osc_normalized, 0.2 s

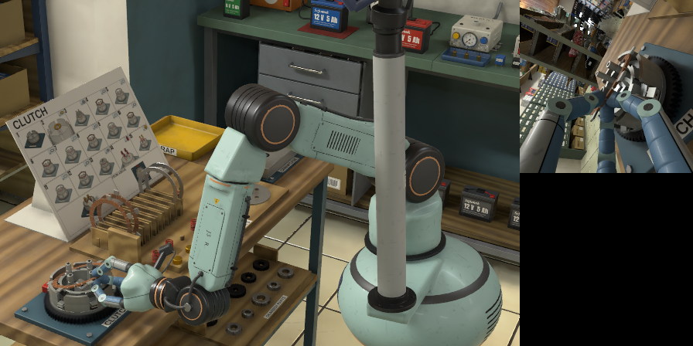R 437 404 91, 98 -7 -18, -18 1 -98, 1, tips 0 -10 147, 6 5 146, -6 5 146. Base. Camera -476 1502 1049, 41 -79 -46, -88 -47 3

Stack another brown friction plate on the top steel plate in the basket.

[0.001, 0.002, -0.005, 0.000, 0.000, 0.000, 1.00, 0.000, -0.051, 0.025, 0.044, 0.038, 0.025, -0.050, 0.038, 0.031, 0.000, 0.000, 0.000]
